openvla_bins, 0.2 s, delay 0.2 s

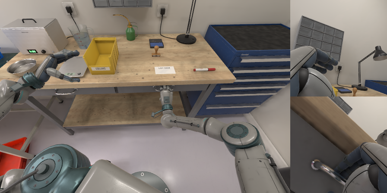R 110 -42 782, -3 -41 91, -2 -91 -41, 32, tips 15 24 122, 21 71 123, 4 72 123, -12 71 120, -28 73 108. L -282 -125 474, 90 -3 44, 3 100 -1, 93, tips 15 10 122, 21 -103 119, 4 -105 123, -13 -106 119, -28 -102 98. Camera 624, 0 -63 -77

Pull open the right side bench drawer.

128 128 128 128 128 128 35 128 132 128 128 125 128 128 123 128 128 124 128 128 123 128 128 128 128 128 128 128 255 128 128 128 128 128 128 128 128 128 128 128 128 128 128 128
